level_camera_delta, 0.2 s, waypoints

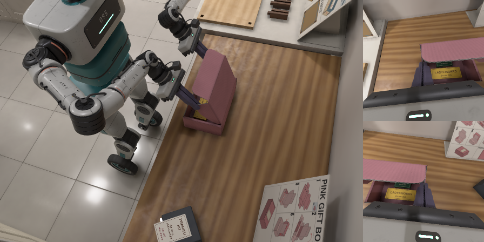R -42 956 594, 59 77 -23, -37 1 -93, 2. L 30 956 803, 60 77 -19, -29 -1 -96, 2. Base. Camera 1133, -9 87 48, 99 10 0

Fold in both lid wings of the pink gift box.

R488517505495501484498 L488517505494499484498 B500500500
